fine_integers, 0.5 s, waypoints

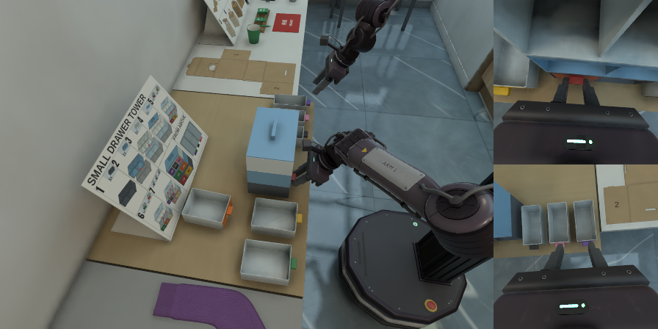R 508 -300 148, 50 0 -87, 0 -100 0, 48. L 547 37 50, 57 -1 -82, -1 -100 0, 27. Base. Camera 584 577 812, 13 -59 -79, -98 -17 -4
50834,-30030,14796,30330,11,8108,4758,54658,3737,4960,29952,-120,9310,2696,0,0,0

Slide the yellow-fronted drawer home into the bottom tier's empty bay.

50850,-30005,14788,30331,13,8100,4758,54390,3790,5092,29906,-114,9467,4396,4,-9,1
